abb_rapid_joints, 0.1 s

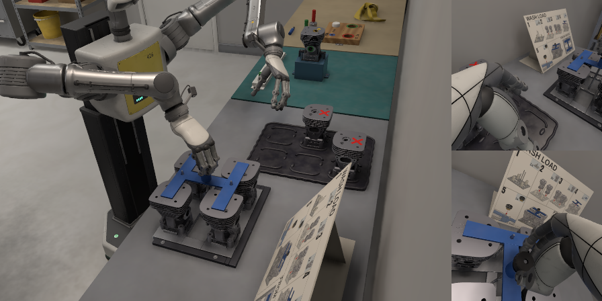R joints 121 79 -113 106 -97 60 -114, 613 -295 192, 0 1 -100, 97 -24 0, 27, tips 16 32 133, 26 75 135, 6 74 135, -11 70 131. L joints 117 72 -114 126 90 -16 72, 592 81 203, -20 -54 -82, -94 35 0, 104, tips 9 10 133, 24 -110 136, 6 -112 136, -11 -112 132. Torso joints 625. Base. Camera 1187 -965 885, -48 65 -59, 83 55 -6
T_ROB_R: MoveAbsJ [120.8,79.4,-113.0,106.2,-96.5,59.8,-113.7], vmax, fine, tool0;
T_ROB_R: g_MoveTo 26.7;
T_ROB_R: Set_thumb [15.5,31.6,133.1];
T_ROB_R: Set_index [26.1,74.9,135.3];
T_ROB_R: Set_middle [5.8,74.2,134.9];
T_ROB_R: Set_ring [-10.9,70.0,131.5];
T_ROB_L: MoveAbsJ [117.3,71.8,-114.2,125.6,89.7,-16.0,72.2], vmax, fine, tool0;
T_ROB_L: g_MoveTo 103.7;
T_ROB_L: Set_thumb [8.8,9.7,133.1];
T_ROB_L: Set_index [24.4,-110.0,135.6];
T_ROB_L: Set_middle [6.2,-111.6,135.5];
T_ROB_L: Set_ring [-11.0,-112.0,131.8];
Set_torso [624.5];
Set_base [0.0,0.0,0.0];

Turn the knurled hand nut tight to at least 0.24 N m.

T_ROB_R: MoveAbsJ [122.3,75.0,-113.7,105.5,-98.1,68.3,-98.8], vmax, fine, tool0;
T_ROB_R: g_MoveTo 12.0;
T_ROB_R: Set_thumb [17.6,60.9,121.8];
T_ROB_R: Set_index [23.2,54.6,129.2];
T_ROB_R: Set_middle [5.7,62.9,131.1];
T_ROB_R: Set_ring [-11.0,68.7,131.4];
T_ROB_L: MoveAbsJ [117.3,71.9,-114.2,125.7,89.8,-16.0,72.2], vmax, fine, tool0;
T_ROB_L: Set_thumb [8.3,10.6,132.6];
T_ROB_L: Set_index [24.5,-112.1,135.4];
T_ROB_L: Set_middle [6.3,-111.4,135.6];
T_ROB_L: Set_ring [-11.0,-112.5,131.7];
Set_base [0.1,0.0,0.0];
